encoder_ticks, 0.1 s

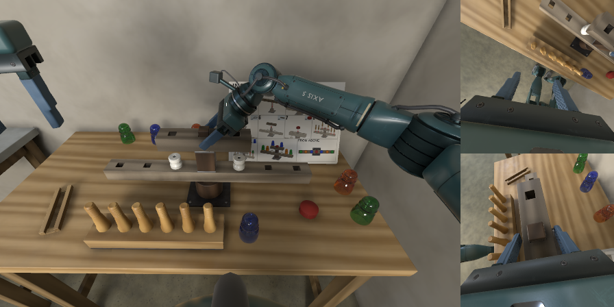R joints 85 17 -81 70 -69 61 -44, 555 64 223, 2 69 -73, 100 -1 2, 66. L joints 127 63 -93 108 116 -113 64, 368 301 381, 0 -1 -100, 25 -97 1, 66. Torso joints 356. Base. Head 0 40. Camera 114 0 534, 76 0 -64, 0 -100 0
3018,2245,1122,2844,1262,2741,1551,66,3490,2768,989,3273,3372,767,2776,66,356,0,0,2048,2048,2504

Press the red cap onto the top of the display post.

3034,2244,1129,2844,1267,2754,1561,66,3491,2769,989,3273,3372,767,2776,66,356,0,0,2048,2050,2505
